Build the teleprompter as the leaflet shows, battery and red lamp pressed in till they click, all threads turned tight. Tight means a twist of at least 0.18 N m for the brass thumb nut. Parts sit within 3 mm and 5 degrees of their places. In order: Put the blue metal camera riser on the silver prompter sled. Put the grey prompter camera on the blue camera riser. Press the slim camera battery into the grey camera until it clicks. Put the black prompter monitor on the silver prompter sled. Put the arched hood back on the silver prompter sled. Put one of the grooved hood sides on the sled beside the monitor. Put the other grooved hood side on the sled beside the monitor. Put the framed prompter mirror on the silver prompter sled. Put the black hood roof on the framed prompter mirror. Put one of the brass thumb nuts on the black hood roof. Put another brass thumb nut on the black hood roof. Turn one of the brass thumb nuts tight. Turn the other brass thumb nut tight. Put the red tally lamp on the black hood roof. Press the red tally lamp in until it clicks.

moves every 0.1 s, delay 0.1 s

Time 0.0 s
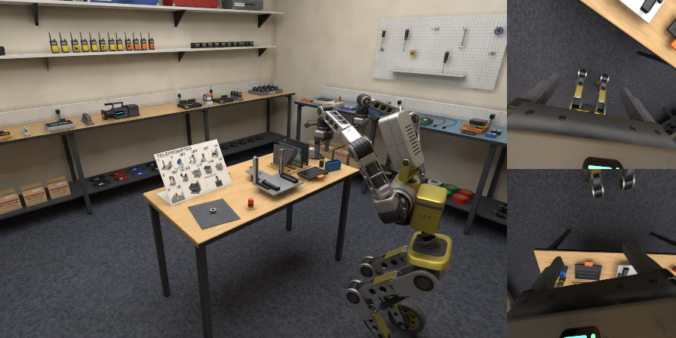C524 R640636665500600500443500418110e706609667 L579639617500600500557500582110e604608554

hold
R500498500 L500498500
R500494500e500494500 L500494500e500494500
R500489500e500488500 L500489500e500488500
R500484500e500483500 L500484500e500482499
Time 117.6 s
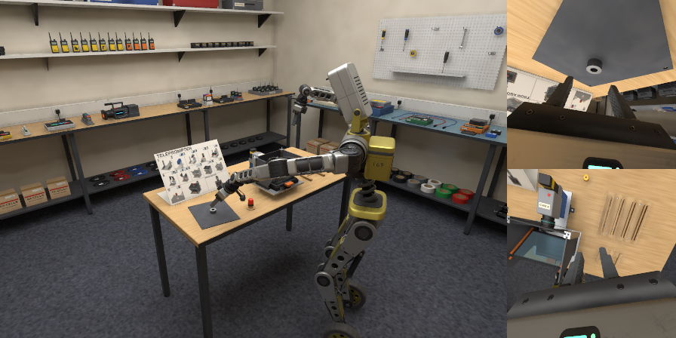C524 R557629727476597510538500592030e640595729 L444703610443576530454500411065e521628548

L492526503
L492528502
L494522502
L496512502500499500500
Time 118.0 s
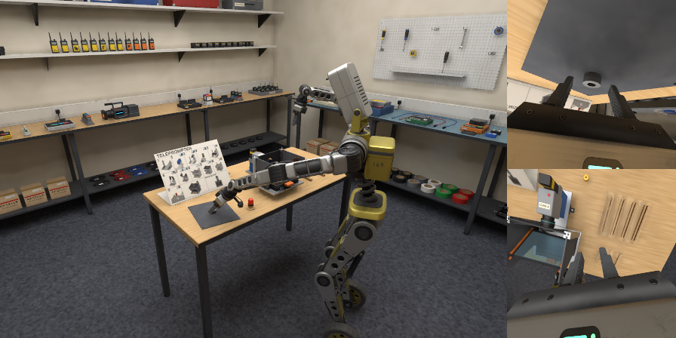C524 R557629727476597510538500592030e640595729 L441714611443577530454500411065e521636554

L498504501
hold
hold
L500500499500500500460
L500500499500500500460
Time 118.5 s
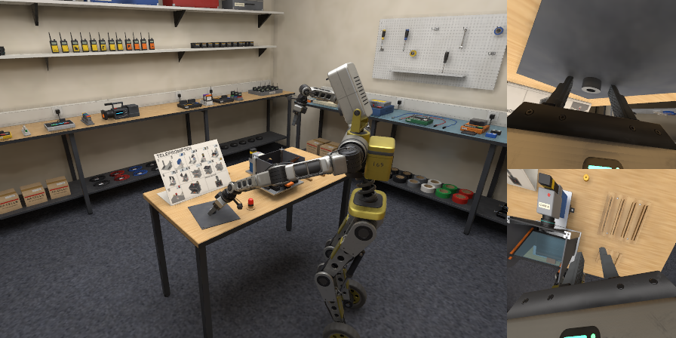C524 R557629727476597510538500592030e640595729 L440716612443577529454500411065e522639557

L500500500500500500460
L500500500500500500467
hold
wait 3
R511500499 L500493501
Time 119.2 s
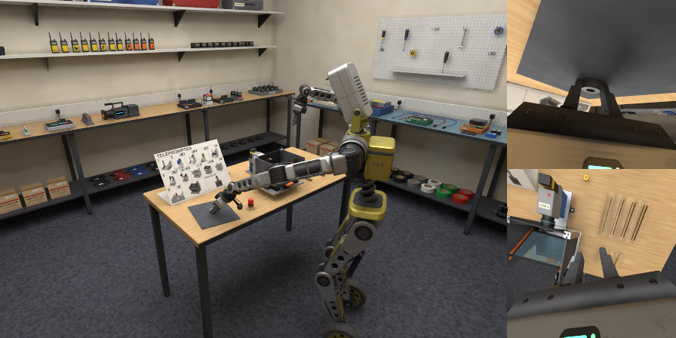C524 R557629727476597510538500592030e640595729 L440716612443577529454500411033e522639557

R524500499 L501484502499501500500
R541499499 L507470509499505499500
R553499498 L515462517498509498500
R558500498 L519456523498511498500
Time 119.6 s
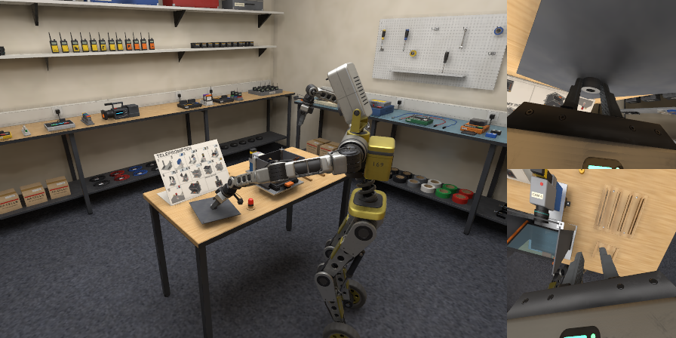C524 R570629726475596510538500592030e648601730 L442707614446578531450499413033e521635555

R557501498 L521455525498512498500
R546500498 L522456526498513498500
R531500499 L523457526498514498500
R516500499 L522456526498514498500
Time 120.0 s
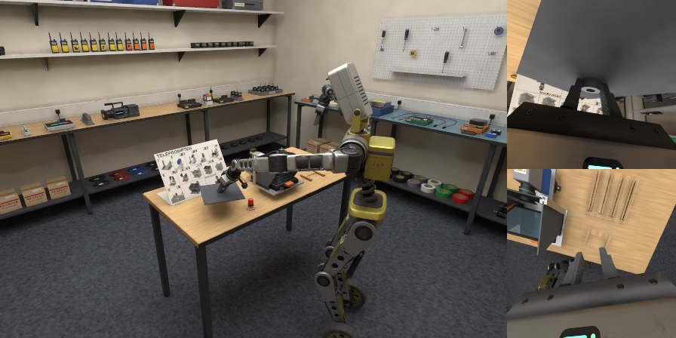C524 R592629725475596510538500592030e662619729 L452688625454581537435498424033e520624551

L522456526498514498500
R501500500 L523455527499514498500
L523456527500513498500e501480509
L523458526500513499500
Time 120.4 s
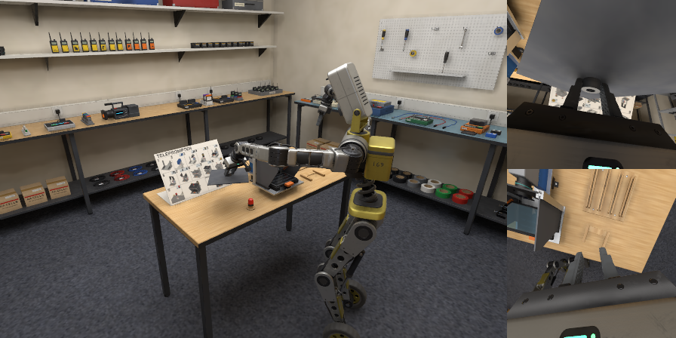C524 R594629725476596510538500592030e663621729 L462669636466583544420499440033e520615552

L525461525500514499500
L529467524500515499500
L534474523500515499500
L539483522501514499500
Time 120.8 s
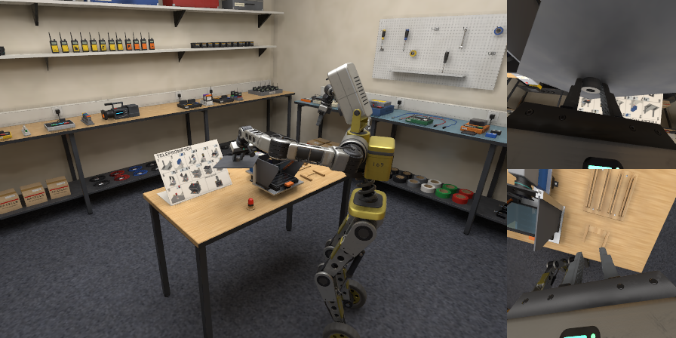C524 R594629725476597510538500592030e663621729 L474654647477584549409500459033e521608556

R500500500 L543491521501515499500
L548498520501516499500
L551502519502516499500
L552504518503515500500
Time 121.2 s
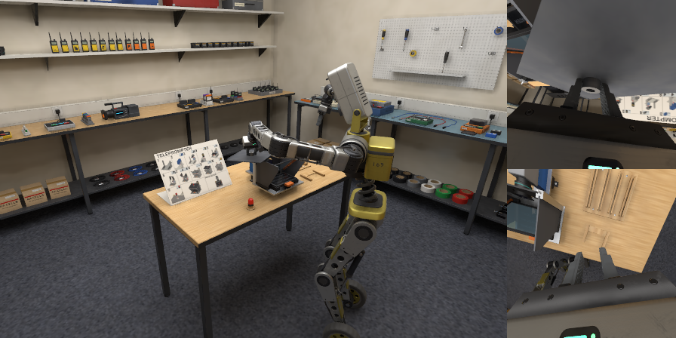C524 R594629725476597510538500592030e663621729 L494651656490584554402501481033e522607557

L553505518503515500500e500500503
L553505518503516500500e500500507
L553505519504516500500
L553505519505515500500
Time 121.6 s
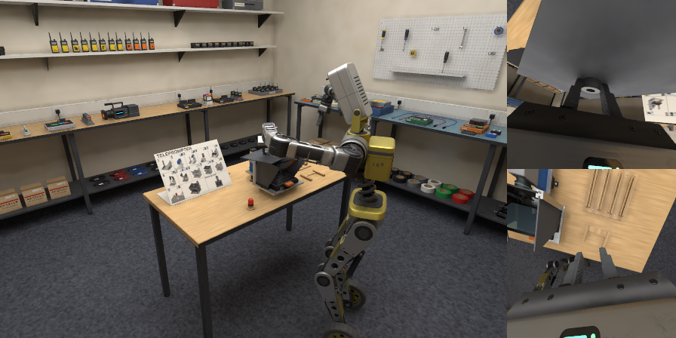C524 R594630725476597510538500592030e663621729 L517653663503581559400501504033e522607559

L552505518504515500500
L540503513503512500500
L525502508503508500500
L511500503
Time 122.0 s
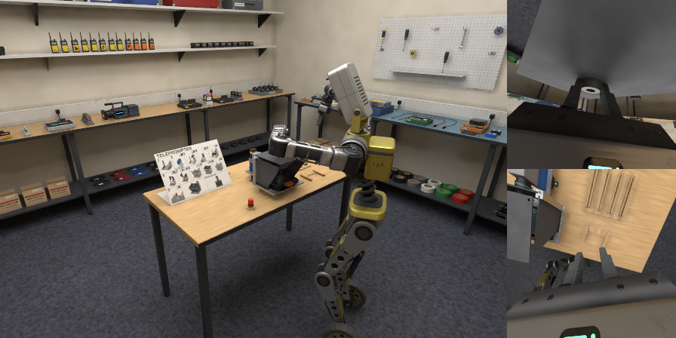C524 R594630725476597510538500592030e663621729 L537656670515578561403500524033e521610564

hold
L500499500
hold
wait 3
L500499500
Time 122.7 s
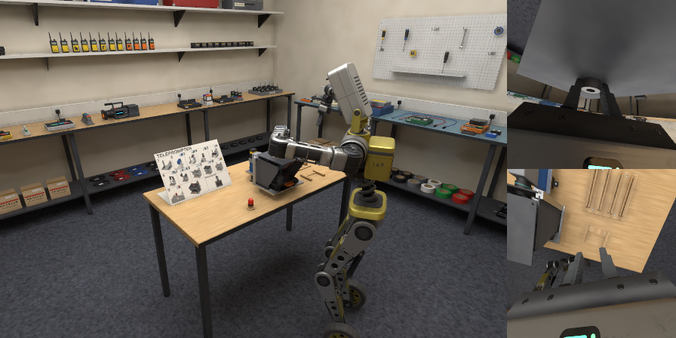C524 R594629725476597510538500592030e663621729 L538656670516577562403500525033e521610565

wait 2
L497499503
L494500507
L489501513
L486501516
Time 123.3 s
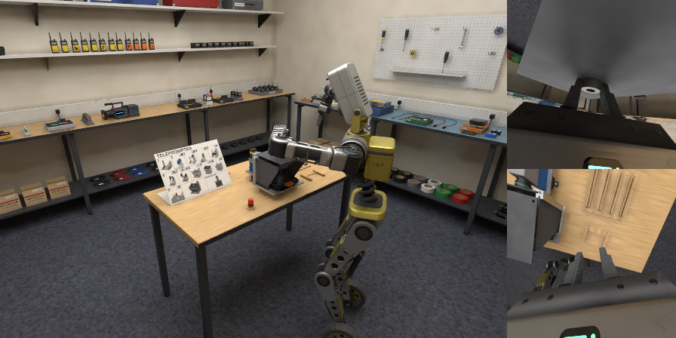C524 R594629725476597510538500592030e663621729 L536656673516577562403500525033e522611566

L488500513
L492500509
L496503504
L499507501
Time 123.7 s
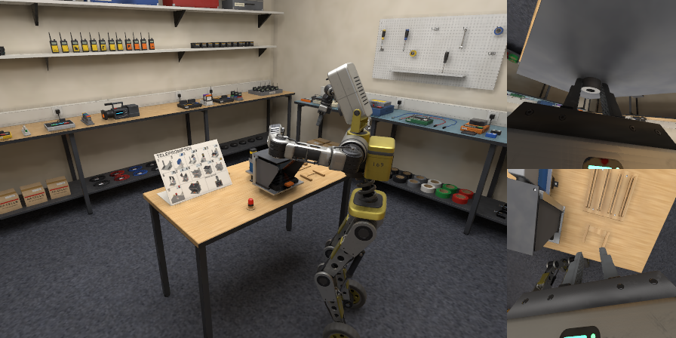C524 R594629725476597510538500592030e663621729 L532656678516577562403500525033e522613571

L500509500
L500509500
L500508500
L500508500
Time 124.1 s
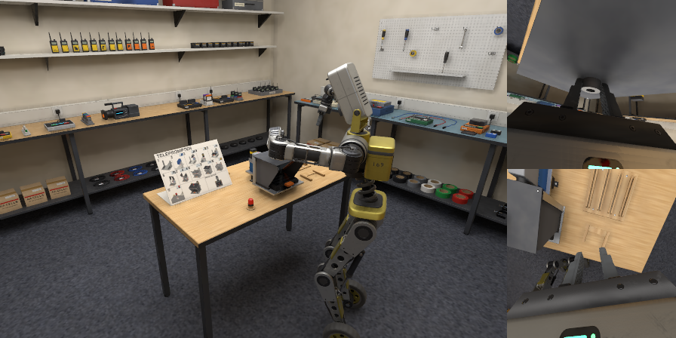C524 R594629725476597510538500592030e663621729 L532661678516577562403500525033e522615572

hold
hold
L500501499
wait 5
L500502500500500500516
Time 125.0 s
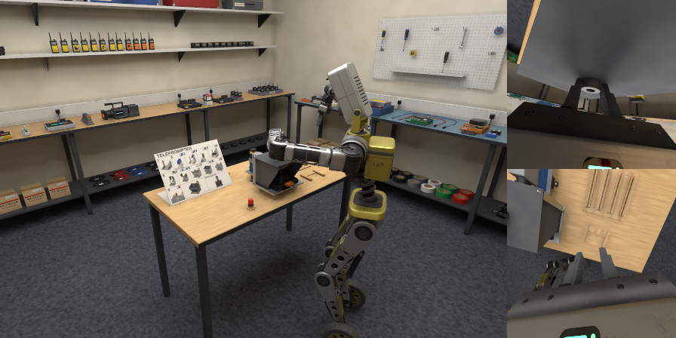C524 R594629725476596510538500592030e663621729 L532662678516577562403500525033e522616572

hold
hold
hold
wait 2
L500490500
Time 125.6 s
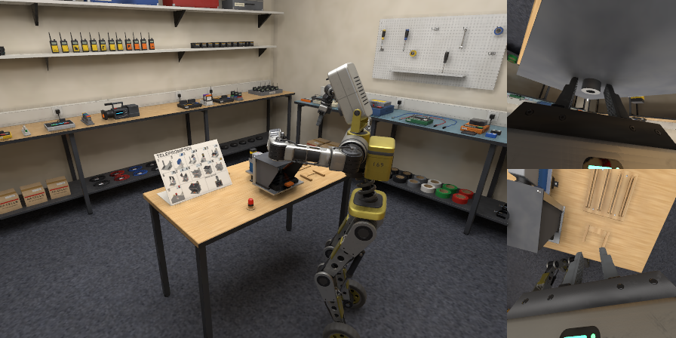C524 R594629725476596510538500592030e663621729 L532662678516577562403500525049e522616572

L500479500
L500464501
L500454501
L501457500e504478502
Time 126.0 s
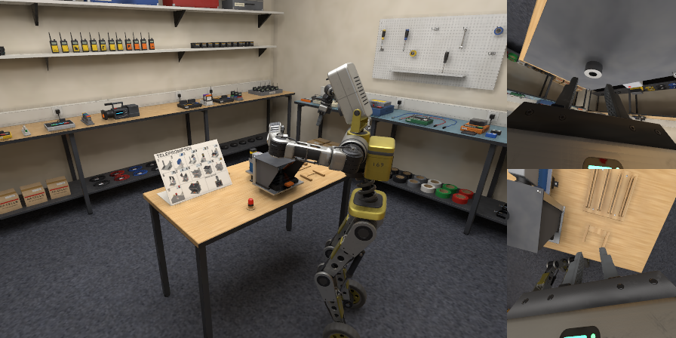C524 R594629725476597510538500592030e663621729 L532651678516577562403500525049e522612572

L500467500e504482502
L500482500e503489502
hold
hold
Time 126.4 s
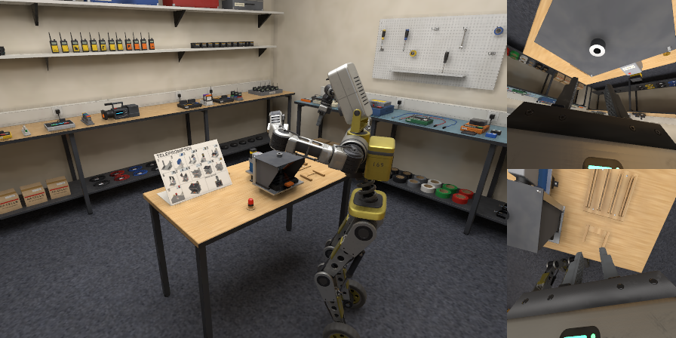C524 R594630725476597510538500592030e663621729 L532639678516577562403500525049e524605572

hold
B500500498
B499500494
B498500487
B497500480
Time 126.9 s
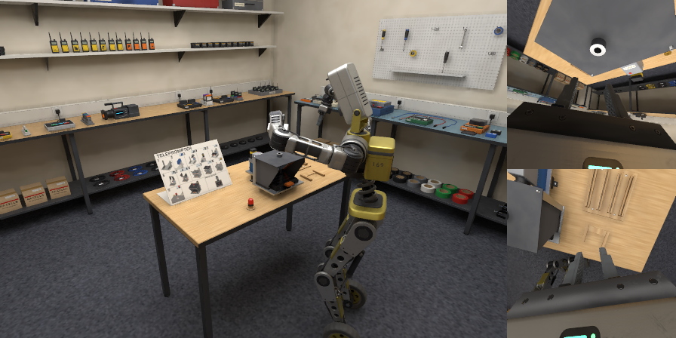C524 R595629725476597510539500592030e664621729 L533639679517577562403500526049e524604573

B496500474
R501500500 B496500468
R501500500 B495500461
L500500501500501500500 B494500455
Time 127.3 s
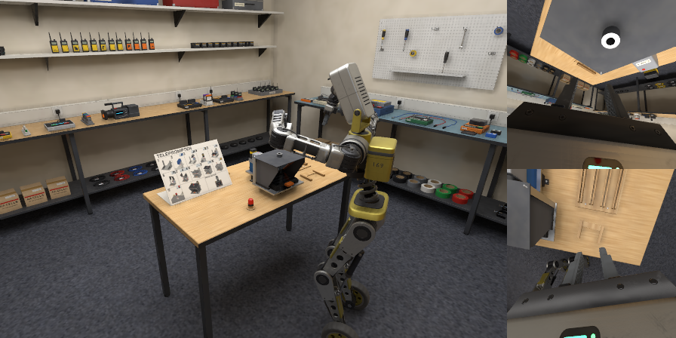C524 R606629727477597512546500589030e675622725 L540639685521577560406500533049e523605580

L501499501 B493501450
R501500500 B493501445
B492500439
B491500435
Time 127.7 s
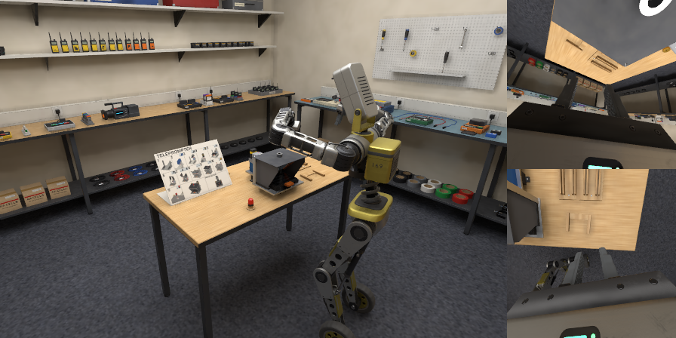C524 R628629727479596515559500581030e696622715 L556639696531577556412500548049e524605595

B491501431
L501500500 B490501427
B490501424
R501500500 B490501422
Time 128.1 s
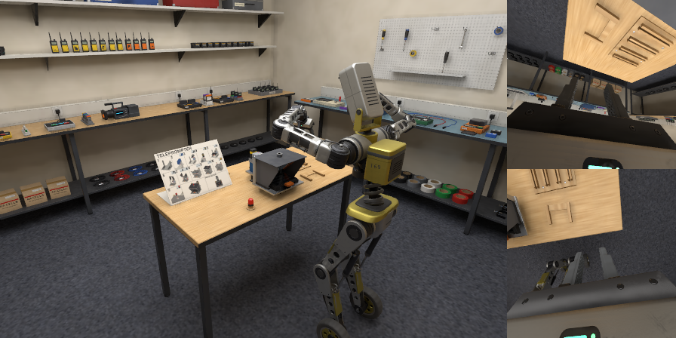C524 R657629722482596519574500567030e721622696 L581639707542577549424500565049e528605615

B489501419
B489500418
B489500417
B489501416
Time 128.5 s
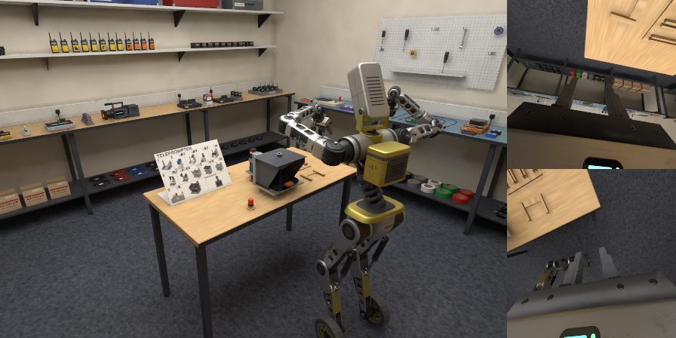C524 R690629709488596523588500547030e745622668 L612639713552577537442500582049e538605637

R500500500 B489501416
B489501417
B489501418
B489501419
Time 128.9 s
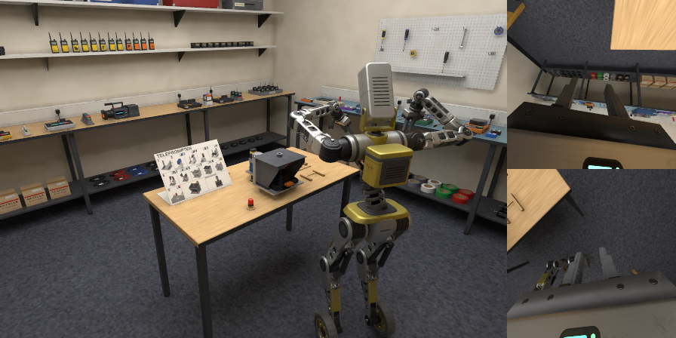C524 R719629687494596526597500523030e762622634 L644639711560577522465500594049e554605656

B489501421
B490501425
B491500428
B491500431
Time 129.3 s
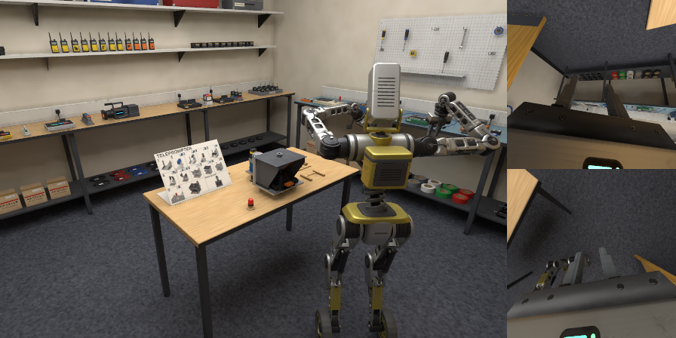C524 R740629660500596526600500499030e769622598 L674639701564577507488500599049e573605670

B491500435
B492501440
R499500501 B493501445
L499500501 B493500451
